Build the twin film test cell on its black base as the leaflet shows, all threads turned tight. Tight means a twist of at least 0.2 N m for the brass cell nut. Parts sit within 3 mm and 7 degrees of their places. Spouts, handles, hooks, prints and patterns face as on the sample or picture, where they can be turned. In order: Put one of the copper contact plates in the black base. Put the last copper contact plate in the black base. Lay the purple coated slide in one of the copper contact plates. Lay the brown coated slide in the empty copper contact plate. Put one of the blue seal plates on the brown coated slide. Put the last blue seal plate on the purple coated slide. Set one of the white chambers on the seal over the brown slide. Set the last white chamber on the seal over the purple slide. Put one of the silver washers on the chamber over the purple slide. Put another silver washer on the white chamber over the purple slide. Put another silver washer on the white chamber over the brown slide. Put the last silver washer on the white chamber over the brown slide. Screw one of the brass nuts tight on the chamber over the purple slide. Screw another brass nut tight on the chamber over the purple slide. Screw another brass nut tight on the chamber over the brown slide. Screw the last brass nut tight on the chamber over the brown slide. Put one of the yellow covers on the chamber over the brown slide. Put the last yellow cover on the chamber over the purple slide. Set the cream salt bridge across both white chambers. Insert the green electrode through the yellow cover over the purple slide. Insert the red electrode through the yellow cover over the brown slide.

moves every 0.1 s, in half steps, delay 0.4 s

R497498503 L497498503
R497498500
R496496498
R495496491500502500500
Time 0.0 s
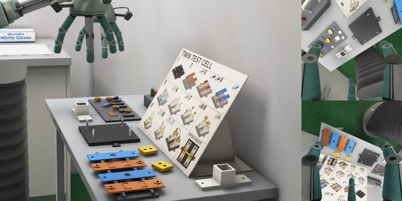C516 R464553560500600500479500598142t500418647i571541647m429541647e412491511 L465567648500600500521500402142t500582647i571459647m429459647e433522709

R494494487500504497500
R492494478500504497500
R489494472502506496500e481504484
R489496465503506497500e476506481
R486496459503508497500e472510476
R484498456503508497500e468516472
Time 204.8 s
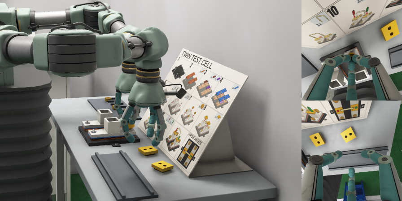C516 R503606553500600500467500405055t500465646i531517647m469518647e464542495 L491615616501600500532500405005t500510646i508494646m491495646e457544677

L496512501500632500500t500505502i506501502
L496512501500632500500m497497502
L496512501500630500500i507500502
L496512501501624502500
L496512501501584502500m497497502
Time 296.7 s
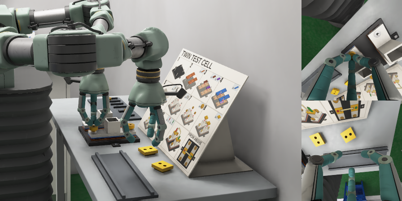C516 R503606553500600501467501405055t500465646i531517647m469518647e464542495 L464614607500600500488500599005t500511647i509495647m491495647e457540675

L498510501500638500500
L498510501500640500500
L498508501500640500500t500502501i502499501m499499501
L497508503500640500500
L497508503500640500500m498498501
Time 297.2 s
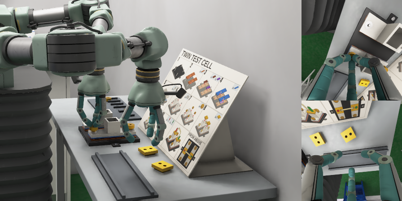C516 R503606553500600501467501405055t500465646i531517647m469518647e464542495 L464615607500600500546500589004t500510646i509495646m491495646e457537674

L497508503500640500500t500503501
L498508501500640500500i503500501
L498508501500640500500t500504501
L498508501500640500500t500504502
L498508501500640500500i504500502
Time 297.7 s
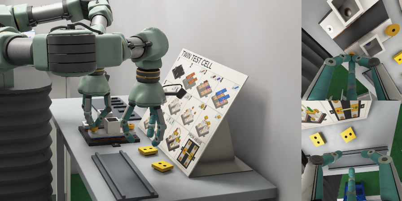C516 R503606553500600501467501405055t500465646i531517647m469518647e464542495 L464615607500600500600500510004t500509646i508494646m491495646e456533672

L500508503500640500500m498497502
L500508503500640500500t500505502
L500508503500640500500t500505503i505501502m498497502
L498508501500642500500t500505503
L498508501500642500500t500505503m498496503
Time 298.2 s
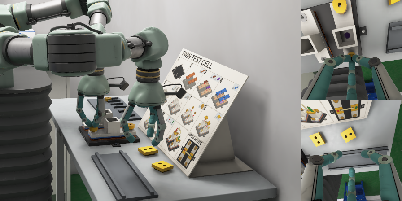C516 R503606553500600501467501405055t500465646i531517647m469518647e464542495 L464615607500600500553500415004t500510646i508494646m491495646e455529671

L498510501500640500500i505500502
L497510503500640500500
L497510503500640500500t500506502i504499502
L498510501500640500500i503498502m498495502
L498510501500640500500
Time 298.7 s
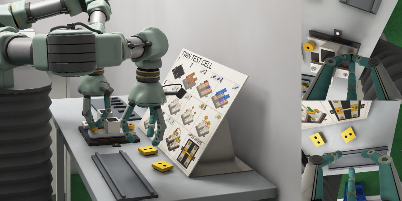C516 R503606553500600501467501405055t500465646i531517647m469518647e464542495 L464615607500600500447500415005t500510646i509495646m490495646e454526670

L498510501500632500500i503497502
L497510503500592500500m497494502
Li503496502
hold
Lt500504503i503495502
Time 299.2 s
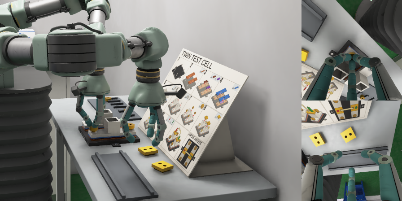C516 R503606553500600501467501405055t500465646i531517647m469518647e464542495 L464615607500600500400500510006t500512646i510496646m491496646e454525669

hold
L497508503
L498500501i502496502m496496502
L498494501500494500500m496497502
L497492503500452500500i499500500m497498502
L497494503500404500500t500503501i498503499m499501501
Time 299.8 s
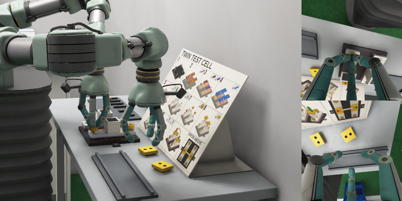C516 R503606553500600501467501405055t500465646i531517647m469518647e464542495 L464615607500600500412500548007t500511647i510494647m491493647e453524669

L497494503502372499500t500498498i498503498m502503498
L496496501500364500500t500496498m503504498
L496496501500362500500t500496498i499501499
L498498501500362500500
L498498501500362500500
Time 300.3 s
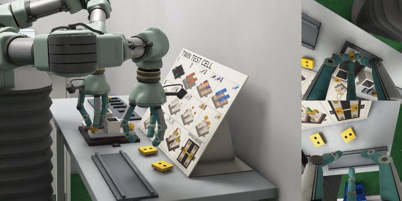C516 R503607553500600501467500405055t500465646i531517647m469518647e464542495 L464615607500600500401500512013t500515649i511493648m487491649e453524669

L498498501502362499500
L497498503502362499500
L497498503500362500500
L496498501499362498500
L496498501499360498500
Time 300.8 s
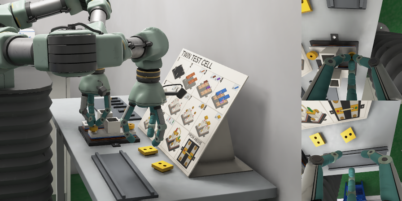C516 R503606553500600501467501405055t500465646i531517647m469518647e464542495 L464614607500600500445500416007t500511647i510494647m490494647e454525670

L496498501500360500500
L498498501500362500500
L498498501500362500500
L498498501500362500500
L496498501500362500500
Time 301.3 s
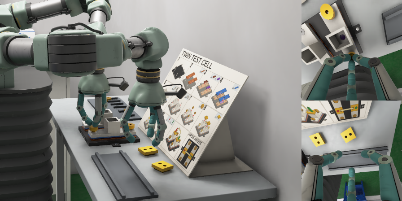C516 R503606553500600501467501405055t500465646i531517647m469518647e464542495 L464614607500600500551500414007t500511647i510494647m490494647e454527671

L496496501500362500500
L496496501500362500500
L496498501500362500500
L497498500500362500500
L498498501500360500500
